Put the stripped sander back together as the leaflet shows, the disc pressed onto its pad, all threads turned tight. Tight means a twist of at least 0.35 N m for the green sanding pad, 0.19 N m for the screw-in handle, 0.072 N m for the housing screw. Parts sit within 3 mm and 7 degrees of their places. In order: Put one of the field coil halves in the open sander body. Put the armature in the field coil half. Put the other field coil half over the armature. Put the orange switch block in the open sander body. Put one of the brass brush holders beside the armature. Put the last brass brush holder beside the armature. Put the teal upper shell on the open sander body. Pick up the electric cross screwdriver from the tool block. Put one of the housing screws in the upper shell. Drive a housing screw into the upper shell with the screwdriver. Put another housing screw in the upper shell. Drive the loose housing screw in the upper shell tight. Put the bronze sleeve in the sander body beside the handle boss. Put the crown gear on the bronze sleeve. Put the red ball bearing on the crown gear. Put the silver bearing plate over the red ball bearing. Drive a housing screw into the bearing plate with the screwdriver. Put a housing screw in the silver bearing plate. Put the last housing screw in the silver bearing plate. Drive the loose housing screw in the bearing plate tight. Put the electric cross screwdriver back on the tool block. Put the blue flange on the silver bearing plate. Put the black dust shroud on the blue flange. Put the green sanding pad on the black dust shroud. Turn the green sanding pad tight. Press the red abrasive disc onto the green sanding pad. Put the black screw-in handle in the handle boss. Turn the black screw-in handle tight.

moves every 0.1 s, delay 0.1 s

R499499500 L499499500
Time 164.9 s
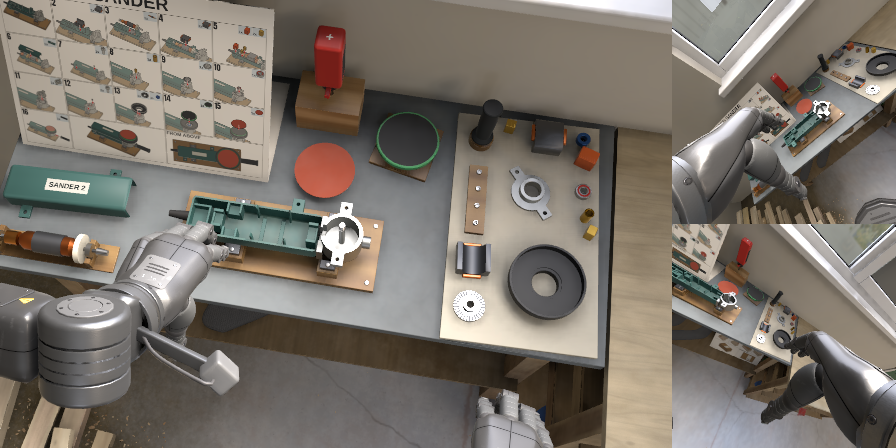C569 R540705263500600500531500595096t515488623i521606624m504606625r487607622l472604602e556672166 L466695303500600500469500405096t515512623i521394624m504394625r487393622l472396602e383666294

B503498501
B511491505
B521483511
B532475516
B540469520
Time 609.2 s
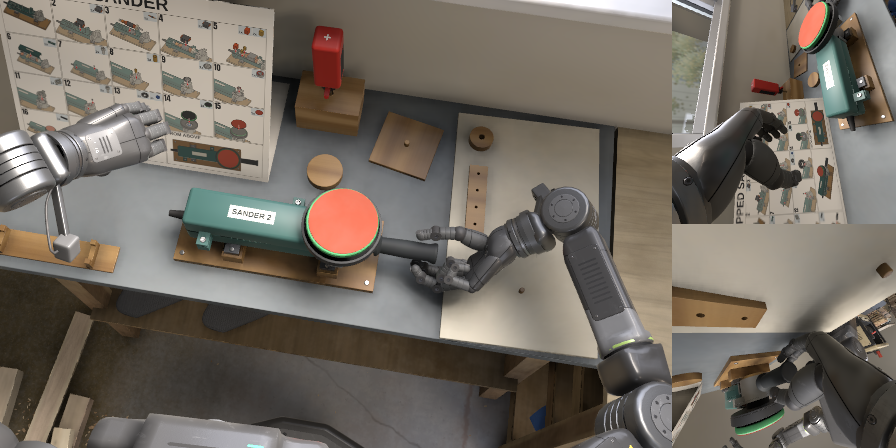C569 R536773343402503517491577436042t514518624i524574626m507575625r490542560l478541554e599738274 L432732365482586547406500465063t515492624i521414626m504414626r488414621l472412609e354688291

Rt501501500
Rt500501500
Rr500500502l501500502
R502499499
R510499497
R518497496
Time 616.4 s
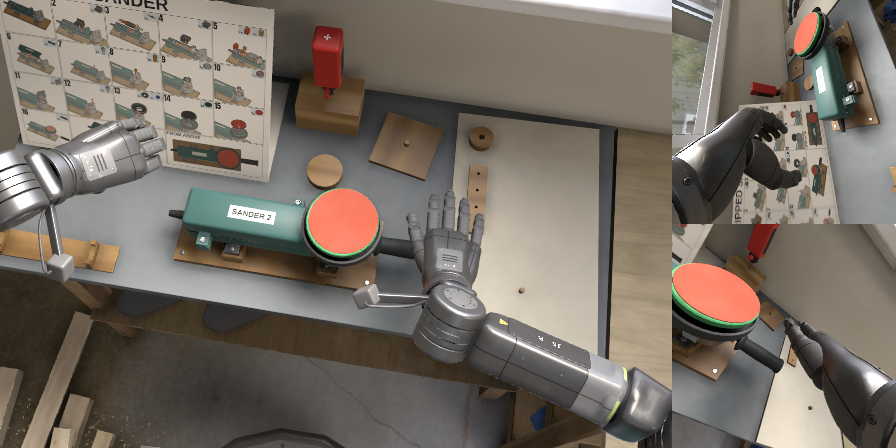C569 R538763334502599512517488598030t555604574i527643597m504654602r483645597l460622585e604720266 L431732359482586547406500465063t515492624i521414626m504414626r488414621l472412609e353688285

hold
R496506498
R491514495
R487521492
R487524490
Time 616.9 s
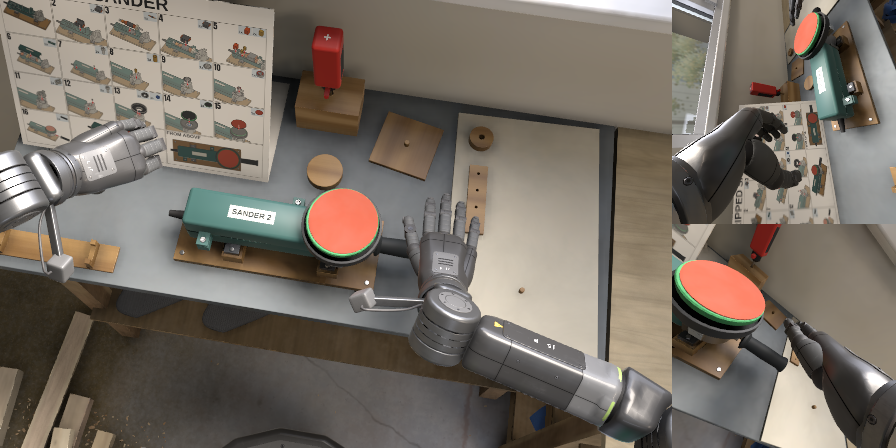C569 R537766333502599512517488598030t555604574i527643597m504654602r483645597l460622585e603722267 L431732359482586547406500465063t515492624i521414626m504414626r488414621l472412609e353688285

R491520491
R496515491
R497515485
R497519480
R499519491
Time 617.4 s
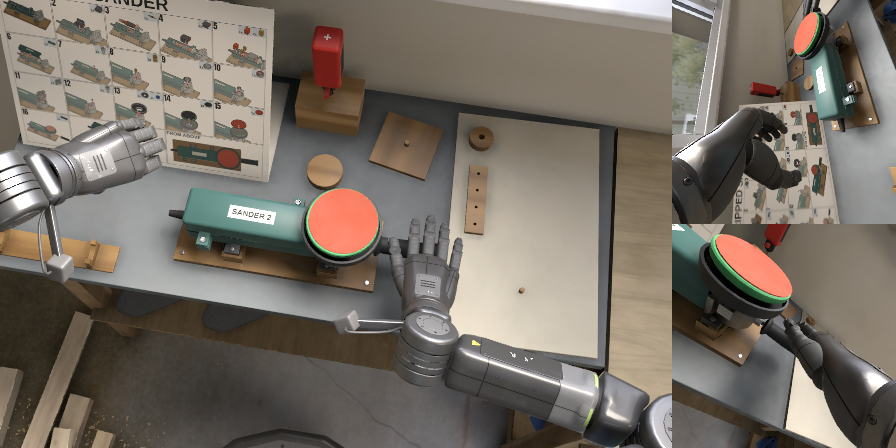C569 R532777328502599512517488598030t555604574i527643597m504654602r483645597l460622585e601728268 L431732359482586547406500465063t515492624i521414626m504414626r488414621l472412609e353688285

R502514509e499502502
R504514521
R505512527i499497504
R507514532t501499502m500499501
R507515532496500499500i500500501
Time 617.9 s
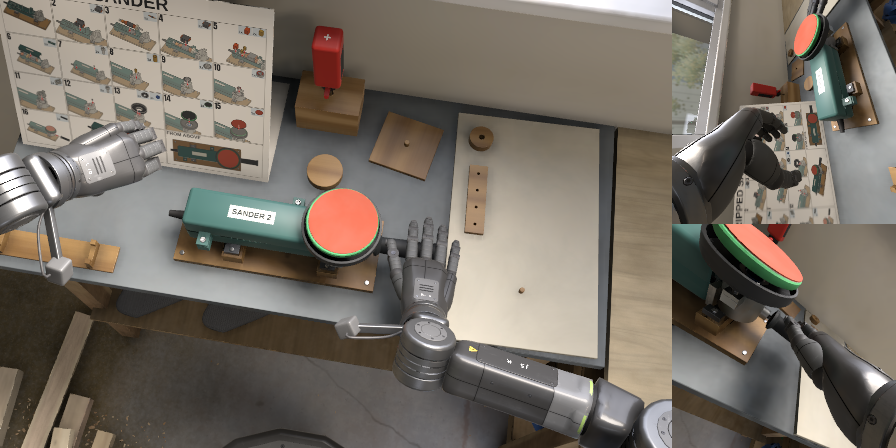C569 R533782332501599515516485597029t558605570i527644597m504654601r482645597l460622585e601731268 L431732358483586547406500465063t515492624i521414626m504414626r488414621l472412609e353688285

R507515530t499499504
R507514527t496499505
R506503519t496499505i500500499e494496511
R505491508t497499504i500501499e498490507
R501483488i500500499e504490498
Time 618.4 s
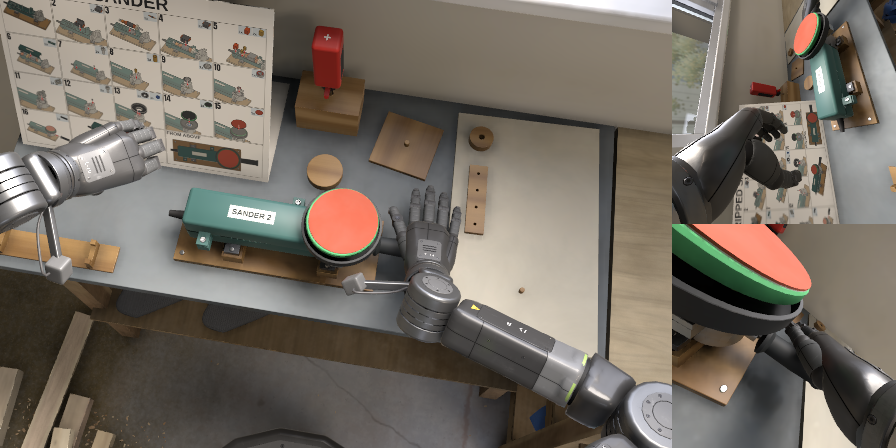C569 R535785346501599513515487598030t557603575i527643597m504653602r483645597l460622585e597731273 L431732358483586547406500465063t515492624i521414626m504414626r488414621l472412609e353688285

R496480468t500499500e508493491
R493480456t501501498e510494488
R493481456t500501498e508495489
R493496463e506501490
R495513473t499501499
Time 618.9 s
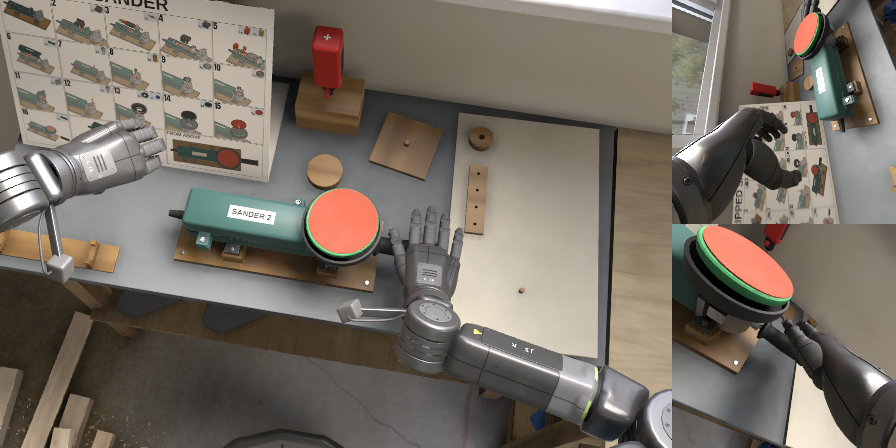C569 R533777331502599512516487598031t557603575i527643597m504653602r483645597l460622585e601727269 L431732359482586547406500465063t515492624i521414626m504414626r488414621l472412609e353688285

R499518491
R502514510i500499501
R504513521i500499502
R505512528m500498502
R507513533i500499502
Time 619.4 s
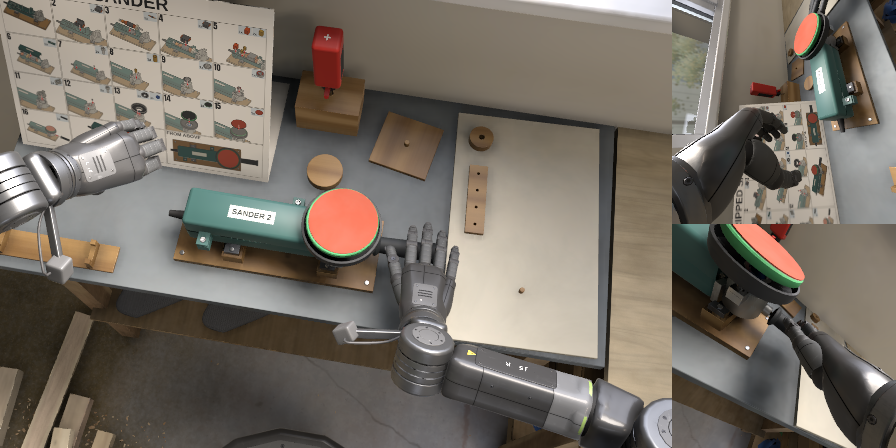C569 R532782329502599514516486598030t558604572i526644595m504654601r482645597l460622585e601730267 L431732358483586547406500465063t515492624i521414626m504414626r488414621l472412609e353688285

R506515533t496500503e492500514
R506515530t496499504e491500514
R506515527m500501500e491501513
R506503519t497498505
R504492509t497499504
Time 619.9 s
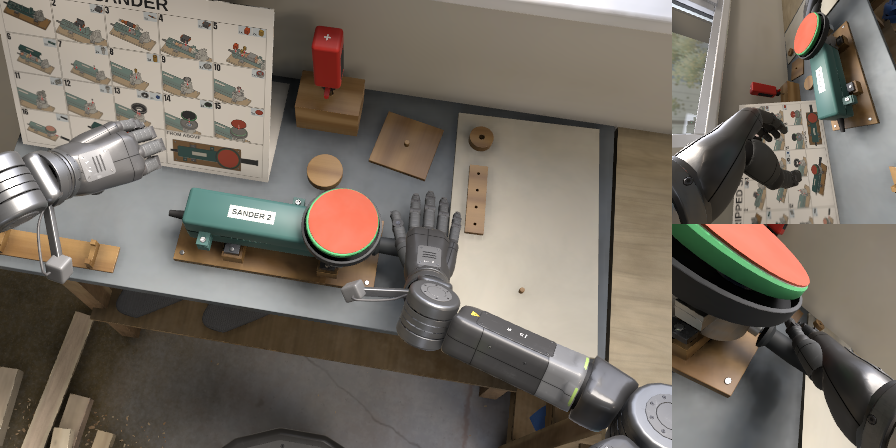C569 R535785345501599514516486598029t555605573i527643597m504653602r483645597l460622585e598730272 L431732359483586547406500465063t515492624i521414626m504414626r488414621l472412609e353687285

R499483489t499499503m500500499
R495480468t501500500m500501498
R493480456t502500498
R493482457t502501498m500501498e509493490
R494496463m500502497e506498492
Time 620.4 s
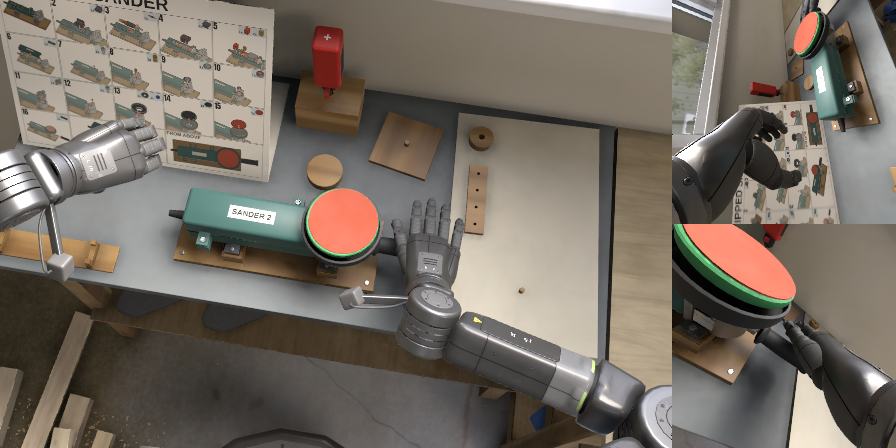C569 R534779336502599512516488598029t554603576i527643597m504652604r483645597l460622585e600728270 L431732359482587547406500465063t515492624i521414626m504414626r488414621l472412609e353687285

R496513472
R499518491m500503497
R502516508i500501499
R504515520m500496504
R505513527i501499501m500497503
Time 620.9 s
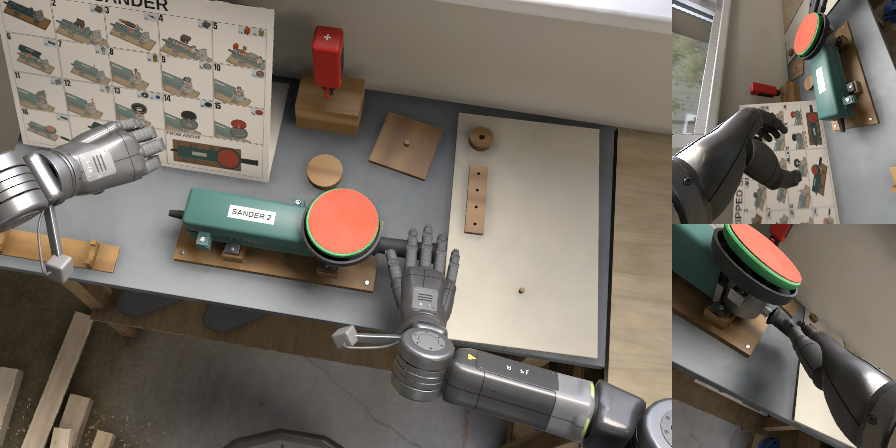C569 R532781327502599514516486598032t556604575i526646594m504656599r483645597l460622585e601730267 L431732359482586547406500465063t515492624i521414626m504414626r488414621l472412609e353688285

R507514532i501498502m500499500
R506516533t497500503i500499501m500501499e491500514
R506516531i500499501m500501499
R506515527t497499504
R506503519t497498504
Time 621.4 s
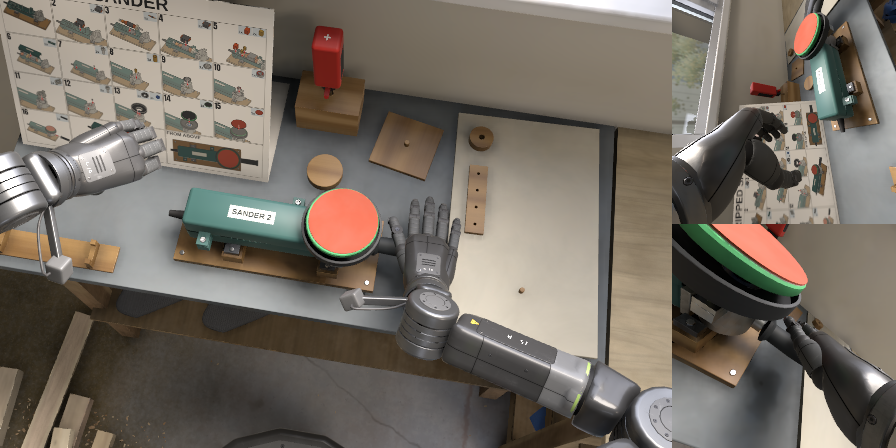C569 R534785342501599514516486598029t557605572i527644596m504653602r483645597l460622585e598730271 L431732359483586547406500465063t515492624i521414626m504414626r488414621l472412609e353687285

R504492508t499498504
R500483488t499499502
R495480468t501500500e508491492
R493480457t501501498e510491489
R493482457
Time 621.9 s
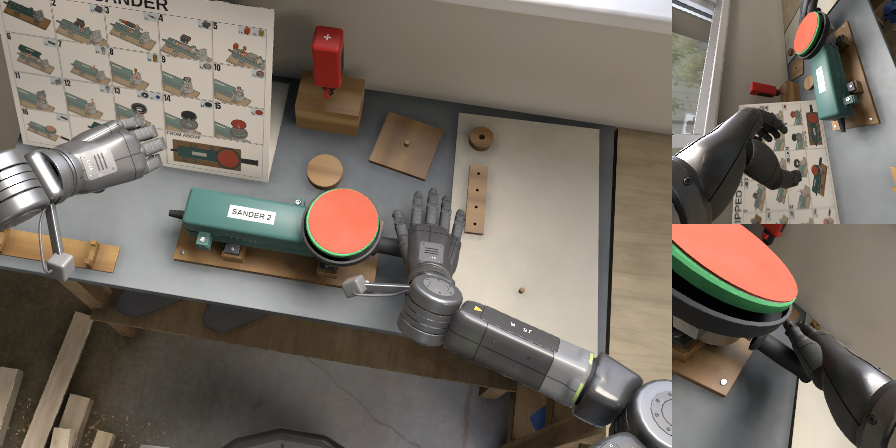C569 R534780338502599512516488598030t555603576i527644597m504654602r483645597l460622585e600727270 L431732359482587547406500465063t515492624i521414626m504414626r488414621l472412609e353688285

R494496463
R496513473
R499519491
R502515510
R504513521
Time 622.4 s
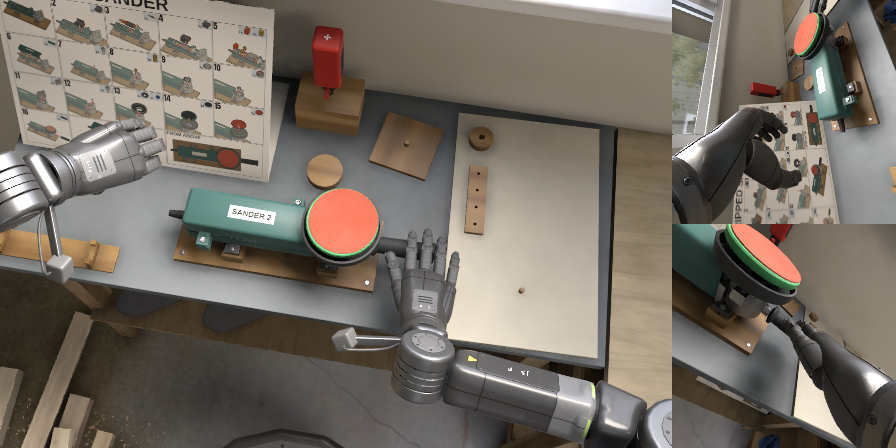C569 R532780325502599513516487598032t556604574i527646594m504655600r483645597l460622585e602729267 L431732359482586547406500465063t515492624i521414626m504414626r488414621l472412609e353688285

R505512528m500498502e495499509
R507513533t499499502i500497504e493499513
R506516534t496500503i500499501e491501515
R506516531e491503513
R506515526t497499504e491503512
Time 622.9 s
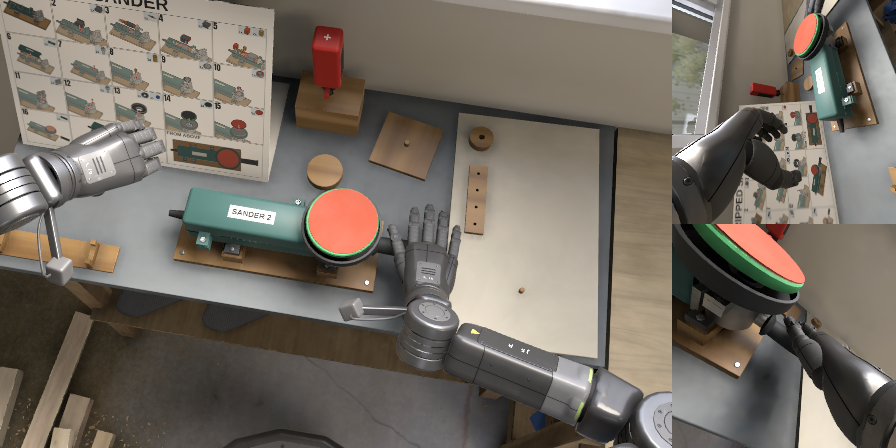C569 R534784340501599515516485598028t557605571i527643598m504653602r483645597l460622585e599730271 L431732359482586547406500465063t515492624i521414626m504414626r488414621l472412609e353687285

R506503519t497499504e493498511
R505492510t497499504
R500485491t497499503
R495480469t500500501
R493479456t501500498
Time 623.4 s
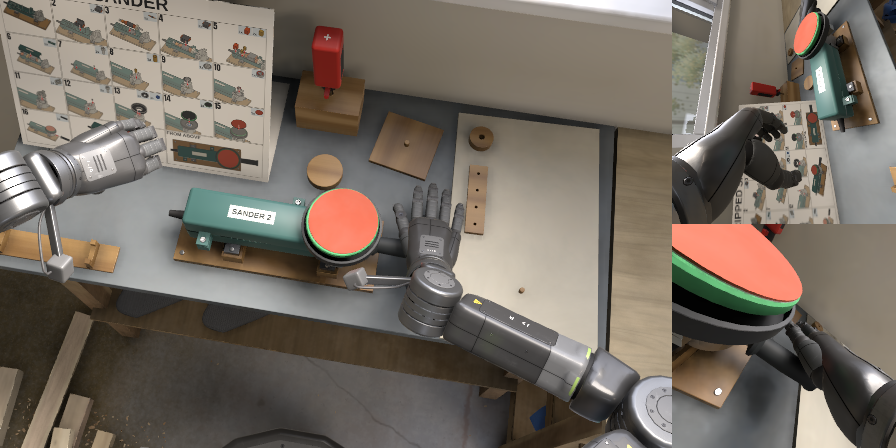C569 R535783345502599512516488598030t554603576i527643597m504653602r483645597l460622585e598728273 L431732359482587547406500465063t515492624i521414626m504414626r488414621l472412609e353688285

R493481456t502501498e509493489
R494497462t498502499e505499491
R496513473t493503500e502507493
R499519491t497501500e499509497
R502515510t502499500
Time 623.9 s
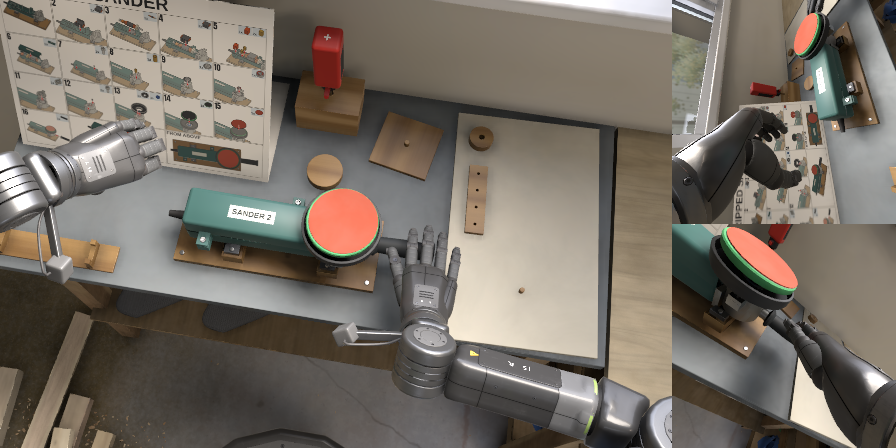C569 R532779325502599513516487598029t553605575i527643597m504653602r483645597l460622585e602728267 L431732359483586547406500465063t515492624i521414626m504414626r488414621l472412609e353688285

R504513521t502500500i500498502m500499502
R505512528t503499500
R507513534i500498503
R507516538t497500502
R506517534t497500503m500500499e490500516
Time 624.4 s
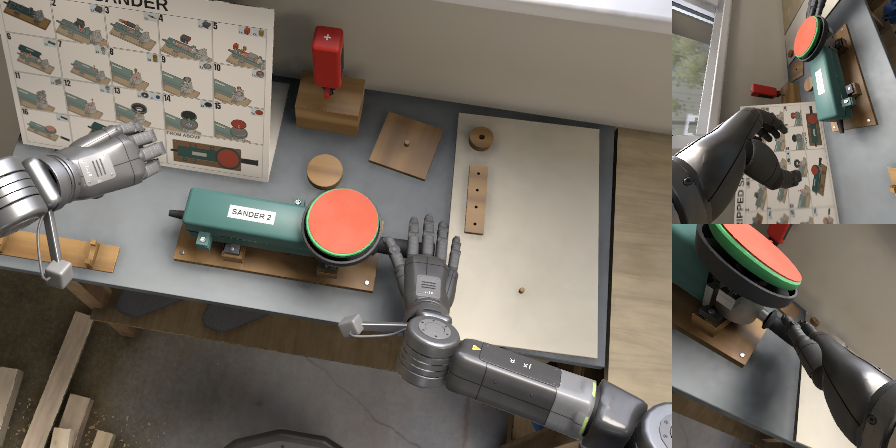C569 R533783336501599516515484598029t559604571i527644596m504653603r483645597l460622585e600730270 L431732358482586547406500465063t515492624i521414626m504414626r488414621l472412609e354687285

R506517527t497499503
R505514516t495500504
Rt494500504
hold
Rt495500502
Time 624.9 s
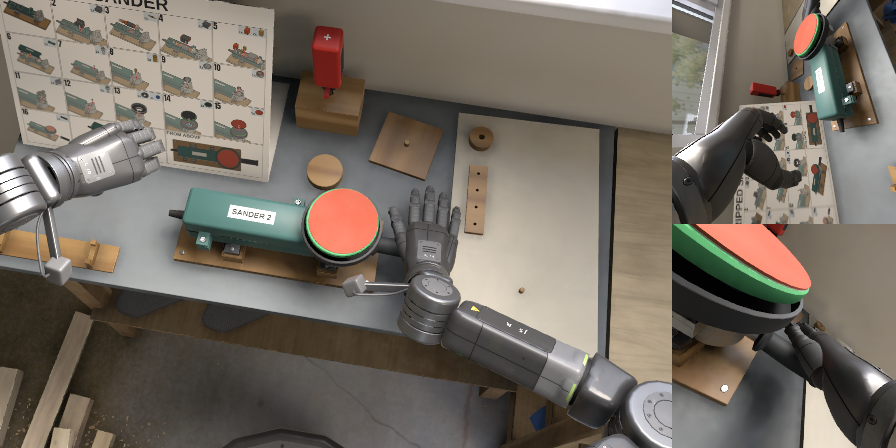C569 R534785346501599514515486598030t556603575i527643597m504653602r483645597l460622585e597730273 L431732358483586547406500465063t515492624i521414626m504414626r488414621l472412609e353687285

R505509501t496501501
R505500504t498501500
R504490504t497501500
R500484488t499501499
R495480467t502500499
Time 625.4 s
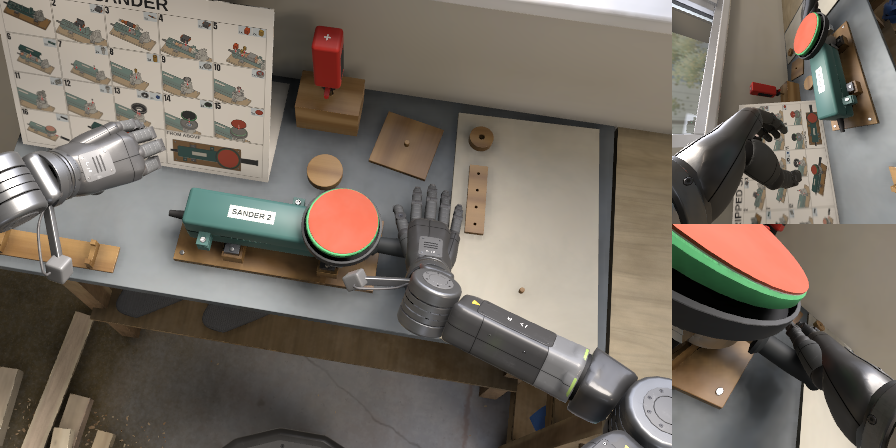C569 R535784346502599512516488598029t553604576i527643597m504653602r483645597l460622585e597729274 L431732359482587547406500465063t515492624i521414626m504414626r488414621l472412609e353688285

R493480456t503500499e510492488
R493482456t502500499e509492490
R494497463t502500499e506500491
R496513473e502508492
R499518491t502499500e499509497
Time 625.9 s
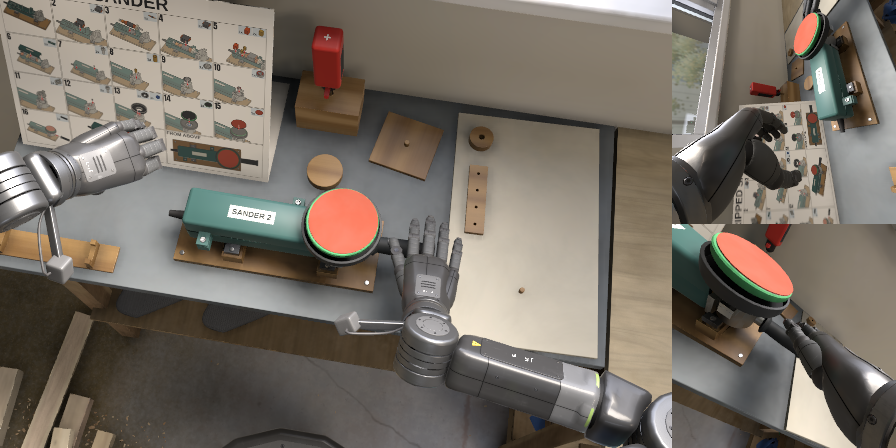C569 R532777327502599513516487598029t556604575i527643597m504653602r483645597l460622585e602727268 L431732359482586547406500465063t515492624i521414626m504414626r488414621l472412609e353688285

R502515510e498505502
R504513521t499500500m500501500
R505512528
R507513533i500496505m500499501
R508516538t490503503i500498502
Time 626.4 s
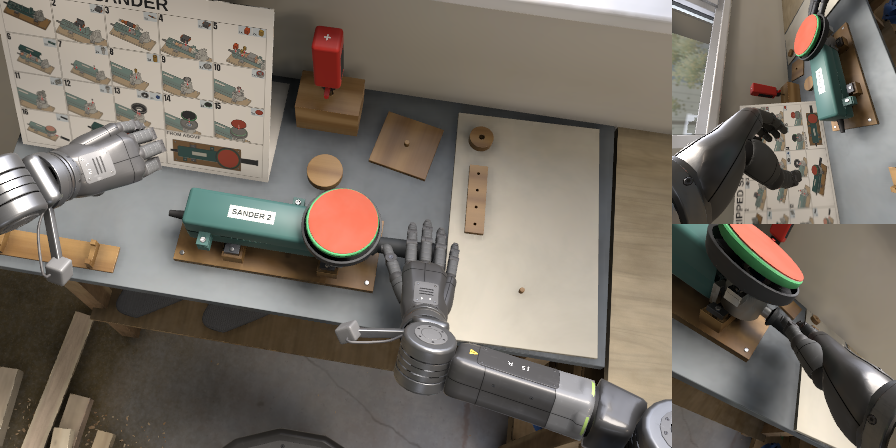C569 R533782330501599516515484598033t564602572i527644596m504655600r483645597l460622585e601729267 L431731358483586548406500465063t515492624i521414626m504414626r488414621l472412609e354687285

R507517534t491502504i500499500m500499501
R507516528t495500504i500501499e491501514
R506503518t495500504e494495512
R506493512t496500503
R503491508
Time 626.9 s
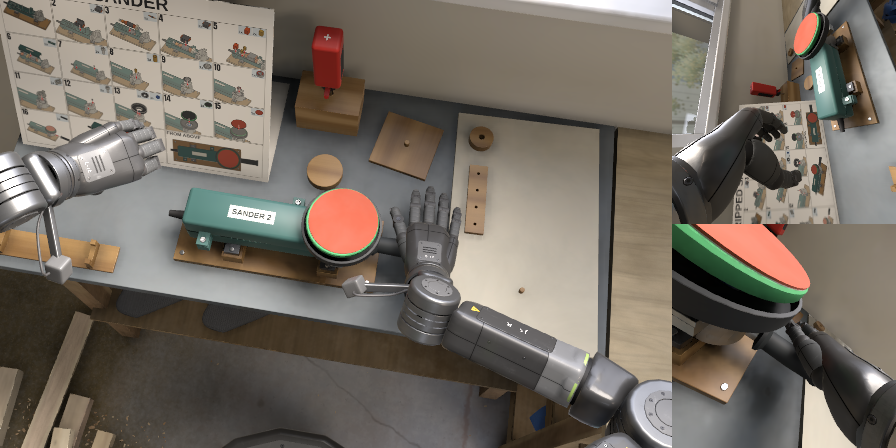C569 R535785345501599514515486598030t555604574i527643597m504653602r483645597l460622585e598729273 L431732358483586547406500465063t515492624i521414626m504414626r488414621l472412609e353688285

Rt499500500
R500498499t504499499
Rt502500499
R500498499t502500499
Rt500500499
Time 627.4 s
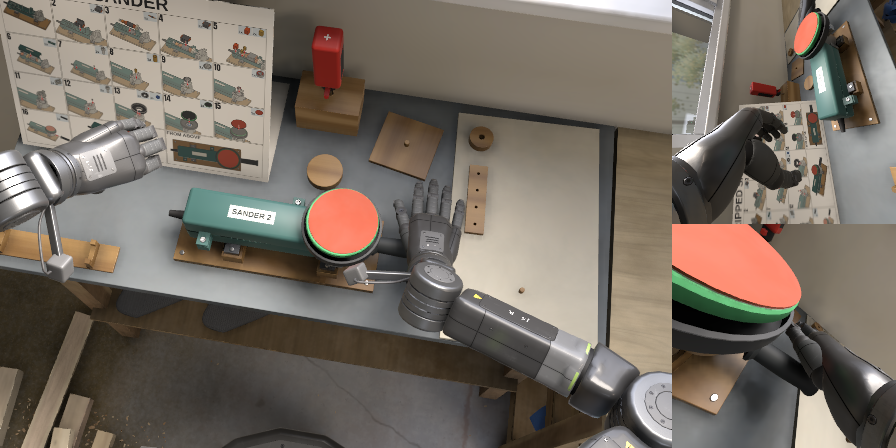C569 R536783347502599512516488598030t556604575i527643597m504653602r483645597l460622585e597728274 L431732359482586547406500465063t515492624i521414626m504414626r488414621l472412609e353688285

hold
R501499500t501500500
Rt501500500
hold
Rt499500500
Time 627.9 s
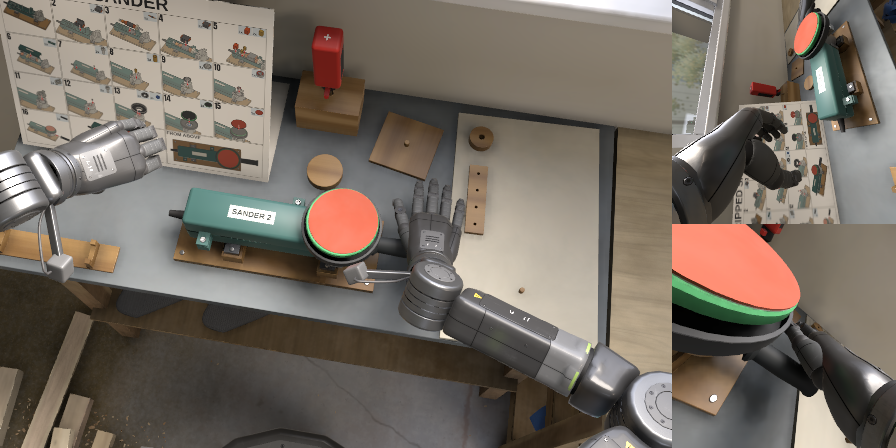C569 R536783348502599512516488598030t556604574i527643597m504653602r483645597l460622585e597728275 L431732359482586547406500465063t515492624i521414626m504414626r488414621l472412609e353688285

Rt501500500
R500495499t499500500
R500488499
R501479499
R501471499
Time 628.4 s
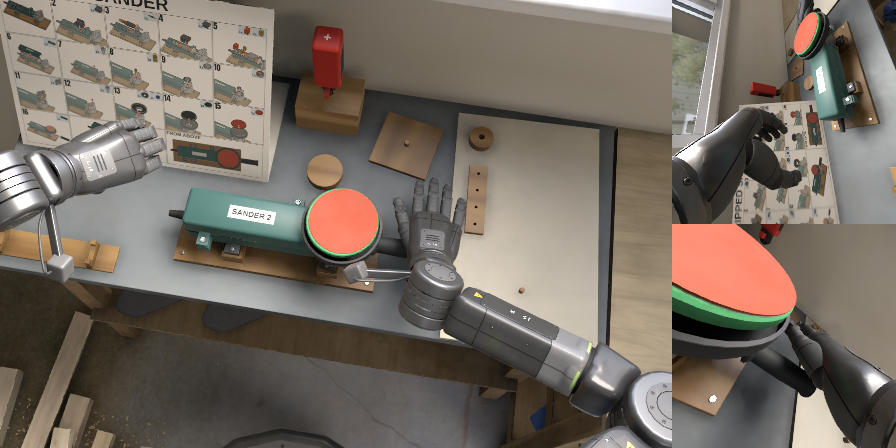C569 R536780348502599512516488598030t555604574i527643597m504653602r483645597l460622585e598726275 L431732359482587547406500465063t515492624i521414626m504414626r488414621l472412609e353688285

R500468499
R500469499e501485502
R500475499e501486502
R500482499
R500491499
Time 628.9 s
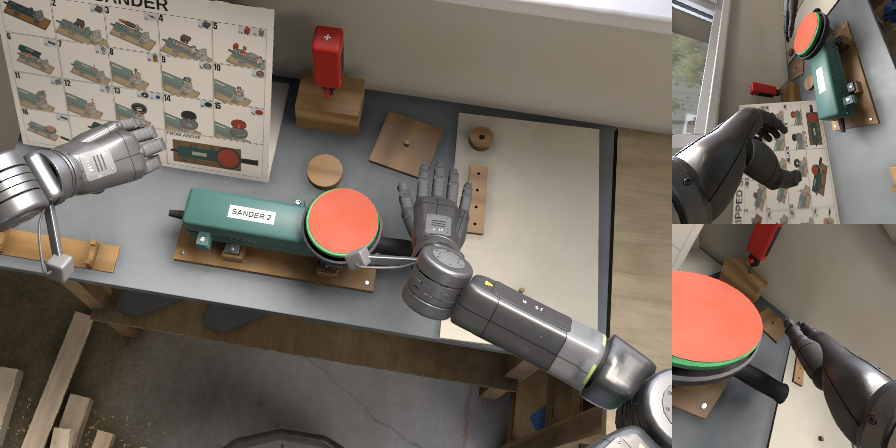C569 R536766348502599512516488598030t555604574i527643597m504653602r483645597l460622585e599720275 L431732359482586547406500465063t515492624i521414626m504414626r488414621l472412609e353688285

R500496499
hold
hold
Rt504498501i500498502
Rt519481511i498490510m500494506r500498502
Rt522452530i496477520m500483515r502489511l502497504
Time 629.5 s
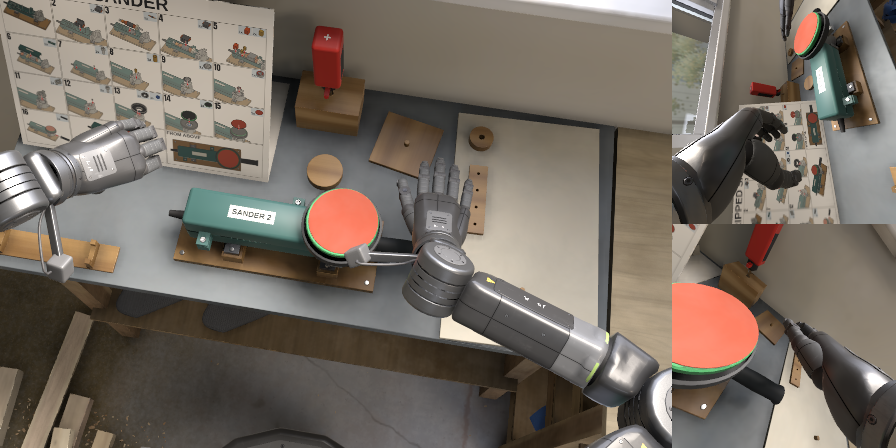C569 R536764348502599512516488598030t557603575i527642598m504653602r483645597l460622585e599719275 L431732359482586547406500465063t515492624i521414626m504414626r488414621l472412609e353688285

Rt500424544i495469523m500467520r503478518l505492510
Rt457409540i497477515m500465516r504471519l510484515
Rt442426522i498483509m500474509r503480512l510484513
Rt458456505m500484503r502483507l506490508
Rt482480497
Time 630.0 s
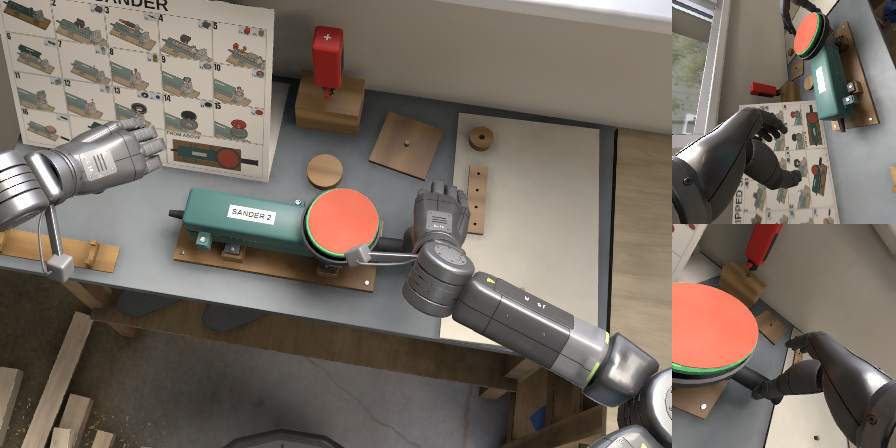C569 R536764348502599512516488598096t530500626i521608623m504612625r487615619l471606601e599719275 L431732359482586547406500465063t515492624i521414626m504414626r488414621l472412609e353688285

Rt493492498l501499501
Rt494497499
hold
R498499497503500500500t497505501i500490501m500494500r500494500l501495503
R492500494509500499500t499511501i500485501m500489500r500488500l501491504
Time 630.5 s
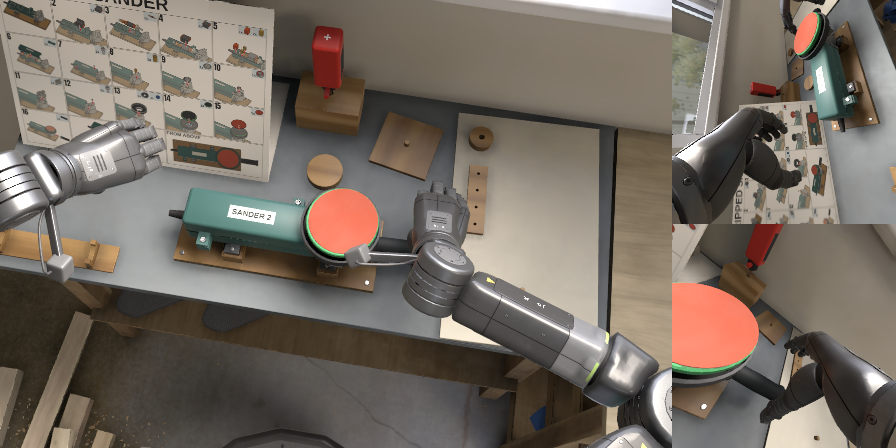C569 R536764348502599512516488598096t516488623i521606624m504606625r487607622l472604602e599719275 L431732359482586547406500465063t515492624i521414626m504414626r488414621l472412609e353688285

R487502491513500498500t499511501i500485501m500488500r500488500l501491504
R485504489515500497500t500512500i500488500m500488500r500488500l500493503
R487507490513500498500t500512500i500487500m500488500r500488500l500493503
R490512493509500499500t500512500i500488500m500488500r500488500l500489502
R494514496505500499500t500512500i500495500m500488500r500488500l500492501
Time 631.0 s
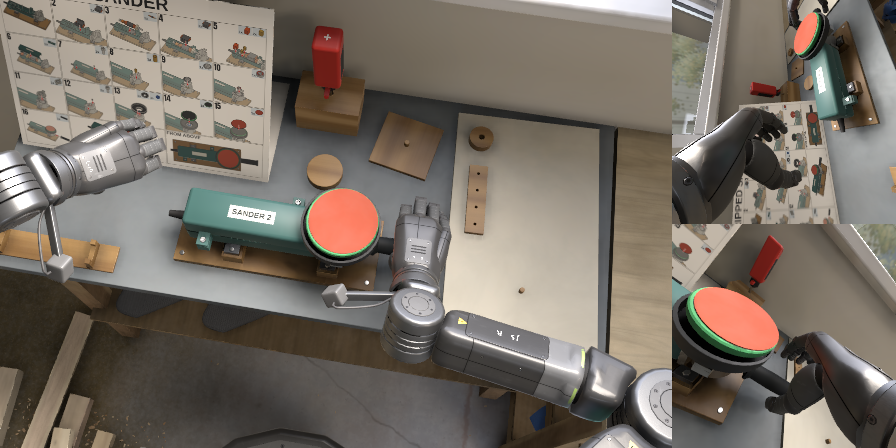C569 R529767344505594535515465592060t515508624i521580625m504586625r487586622l472588609e597727275 L431732359482586547406500465063t515492624i521414626m504414626r488414621l472412609e353688285

R498513498t500503500i500499500m500499500r500494500l500494500e497506501
R501508499501500500500t501513499i500492499m500497499r500496500l500496500
Rt500502500i500498500m500497500
Rt500506500i500497500m500496500
R500499499t499498500i500503500l500499500
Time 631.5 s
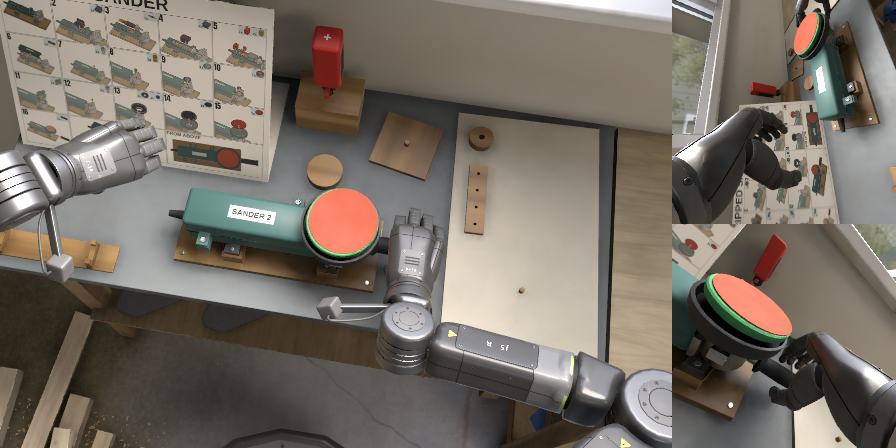C569 R528771344506593537515463592044t516518624i521575625m504579625r488578622l473581609e596729275 L431732359482586547406500465063t515492624i521414626m504414626r488414621l472412609e353688285

Ri500502500
Rt500504500i500496500m500495500r500495500l500496500
Rt500504500i500496500l500496500
Rt500504500i500495500m500495500r500495500l500496500
Rt500504500i500496500m499495500r500495500l500496500
Ri500496500m499495500r500495500l500496500
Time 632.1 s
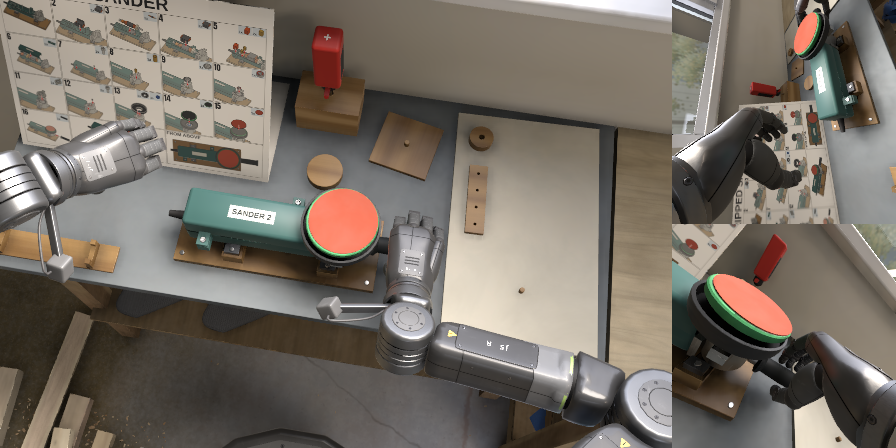C569 R528771344506593537515463592036t515521624i521572625m504573625r488573622l472576609e596729275 L431732359482586547406500465063t515492624i521414626m504414626r488414621l472412609e353688285

Rt500503500i500496500m500495500r500495500l500495500
Rt500504500i500496500m500495500r500495500l500495500
Rt500504500i500496500m500495500r500495500l500495500
Rt500504500i500496500m500495500r500495500l500495500
Rt500504500i500496500m500499500r500497500l500495500
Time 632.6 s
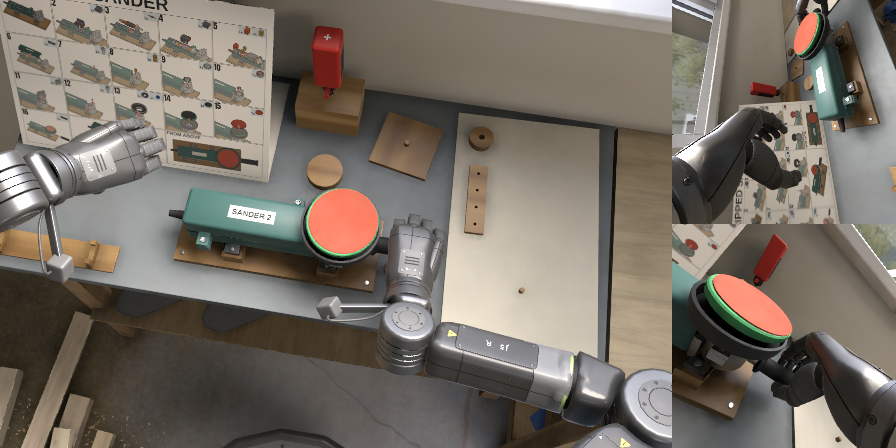C569 R528771344506593537515463592024t515527624i521565625m504565626r487565622l472568609e596728275 L431732359482586547406500465063t515492624i521414626m504414626r488414621l472412609e353688285

Rt500501500i500499500m500499500r500499500l500494500
Rt501519494i500492497m500495497r500497499
Rt504536484i499482493m501489495r500494498
Rt506546475i499475490m501485494r501492497
Rt506544476i499476490
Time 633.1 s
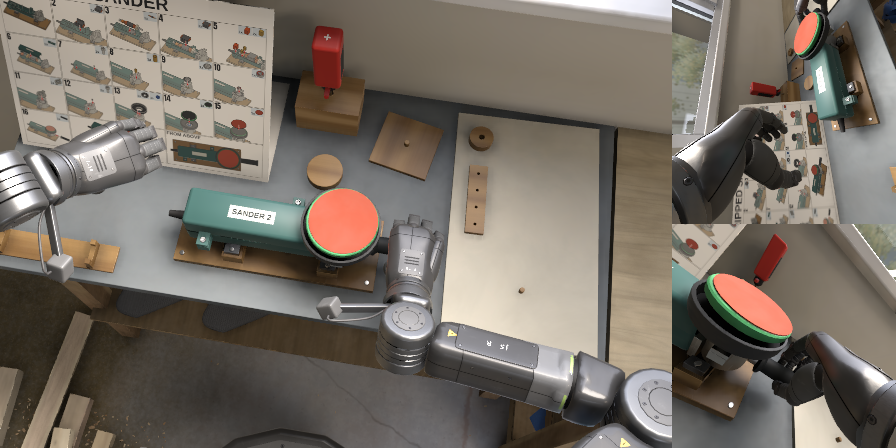C569 R528771344506593537515463592020t516530624i521564625m504564625r487565622l472562609e596729275 L431732359482587547406500465063t515492624i521414626m504414626r488414621l472412609e353688285

Rt506544476i498475490m500485494l501496499
hold
hold
Ri505475490l500498500
hold
hold
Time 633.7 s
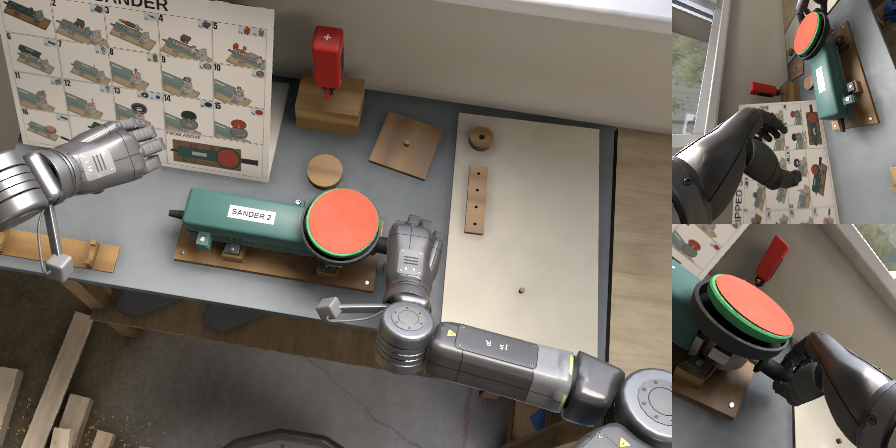C569 R528771344506593537514463592019t516530624i524563625m503564625r488564622l473560609e596728275 L431732359482587547406500465063t515492624i521414626m504414626r488414621l472412609e353688285

Rt505545475i492477490l497500500
hold
R499499499496500501500
R500499501490500502500i491476489r500494498l499500500
R500499502485500503500
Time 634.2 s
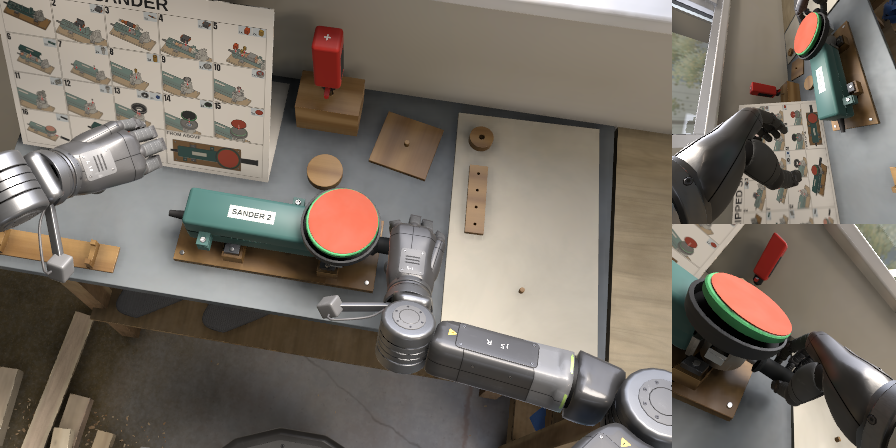C569 R529771344506594535515465592019t517529624i528562625m503563625r488564621l473560609e596728276 L431732359482586547406500465063t515492624i521414626m504414626r488414621l472412609e353688285

R500499502483500503500
R499499501482500504500i490476489m501488495l500499500
R499499501482500504500
R500499501482499503500t505547474i491476489r500496499e494488510
R500499501482499503500
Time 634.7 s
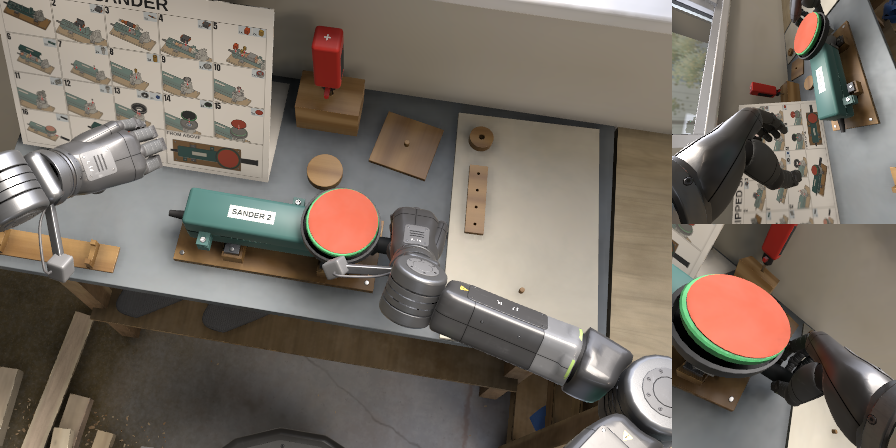C569 R529771345501600507517493598019t516528624i527561625m504562624r488563621l472560609e595723279 L431732359482587547406500465063t515492624i521414626m504414626r488414621l472412609e353688285

R501499501482500503500
R502498502482501503500i502478491r501495499l501500500
R502498501482501503500
R502498501482501503500
R501498501486501503500i498477490m501488496l499499500
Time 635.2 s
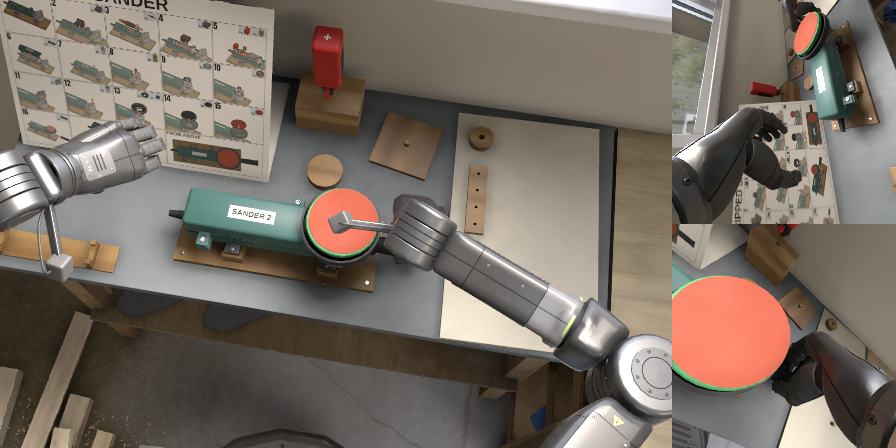C569 R528772345497597475515525596019t516528624i522562624m504562624r488563621l473560609e590720285 L431732359482587547406500465063t515492624i521414626m504414626r488414621l472412609e353688284

R500496500493501502500
hold
Ri504479492
hold
R502495500496502501500
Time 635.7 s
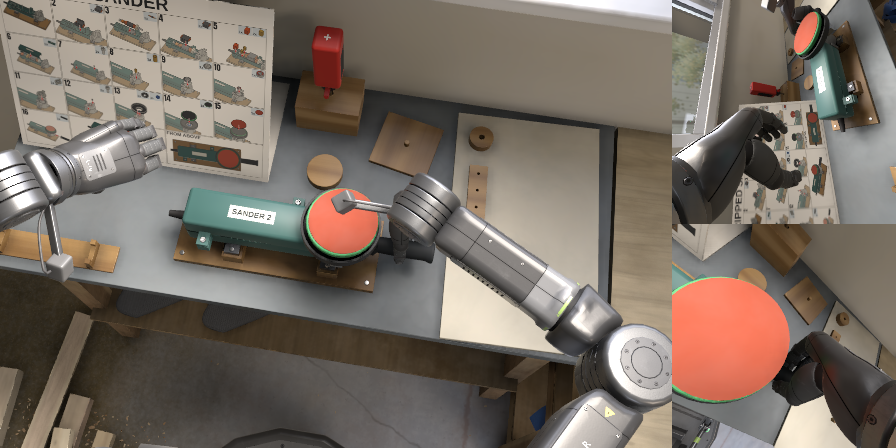C569 R528772345495593464514537592018t515529624i518562624m504562625r488563621l473560609e588719287 L431732359482587547406500465063t515492624i521414626m504414626r488414621l472412609e353688284

R501496502490502502500i498477490r500494498l498498500
R500496502486501503500
R501496502485501503500
R502495502488502503500i504479492m500489496r500495499l499499500
hold
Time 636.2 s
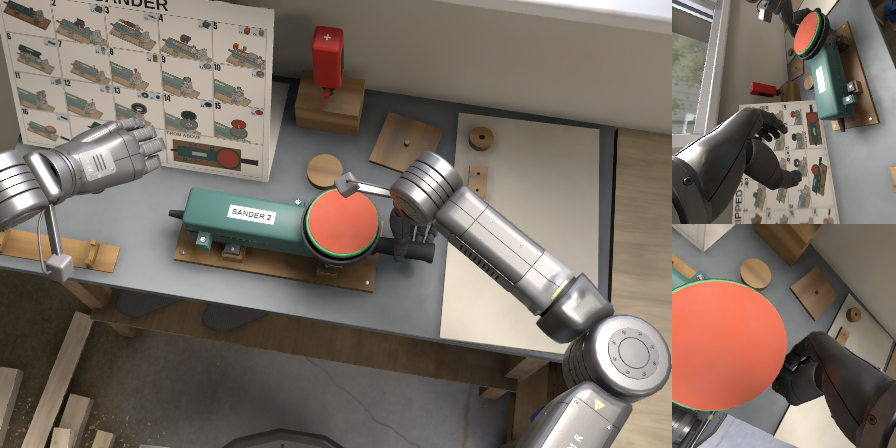C569 R528773344493586449513551585017t515529624i516561624m504562625r488563621l473560609e584720291 L431732359482587547406500465063t515492624i521414626m504414626r488414621l472412609e353688284

hold
hold
hold
Rt502525490i502489496m500494498r500497499l499499500
Rt500499500i500499500m500499500r500499500l500499500
Ri500501500m500501500r500501500l500501500
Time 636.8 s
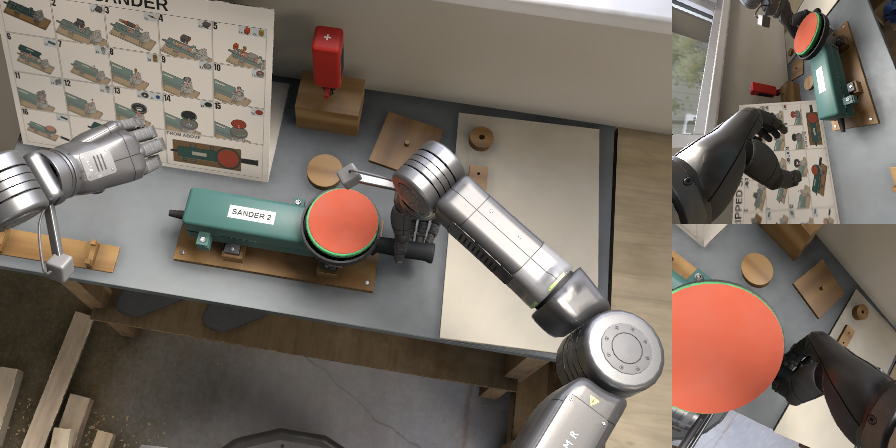C569 R528773344492583445512555583018t516529624i518562624m504562625r487563621l473561609e583720291 L431732359482587547406500465063t515492624i521414626m504414626r488414621l472412609e353688284

Rt500499500i499501500m500501500r500502500l500502500
Rt500499499i499501499m500501499r500502499l500503500
Rt500499499i499501499m500501499r500502499l499503500
Rt500492500i501508500m500507499r500508500l500509500
Rt500488500i502516500m500515499r500513500l500512500
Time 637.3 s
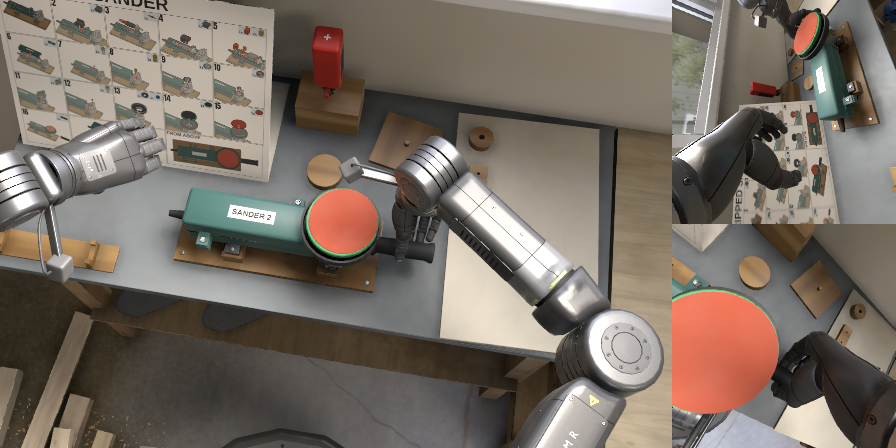C569 R528771345490583445513556582028t515525624i517567624m504567625r487568621l473566609e583719292 L431732359482586547406500465063t515492624i521414626m504414626r488414621l472412609e353688285

Rt500491501i502513501m500512500r500510501l500513500
Rt500496500i503505500m500505500r500505500l499509500
hold
Ri502498500
hold
hold
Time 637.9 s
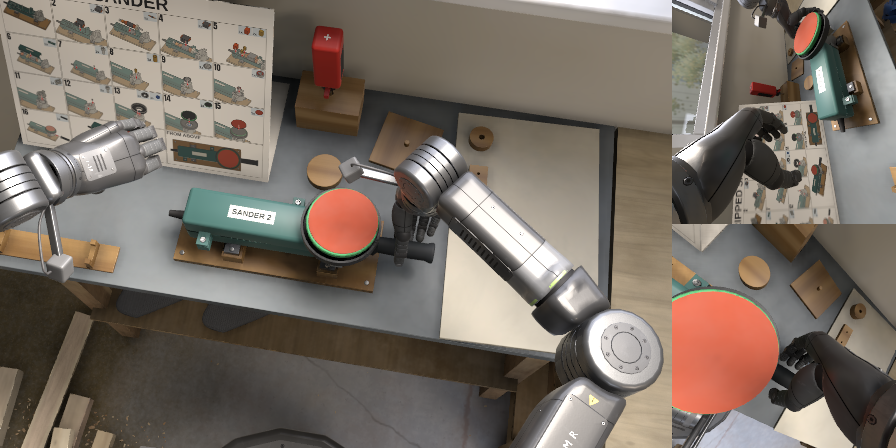C569 R528771345491583445513556582046t515516624i521578625m504577625r487578621l473579610e583719292 L431732359482587547406500465063t515492624i521414626m504414626r488414621l472412609e353688285

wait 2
R501495502
R502488507e496489505
R505479509502499500500e499486503
R508472506506497500500
R513469499510496499500
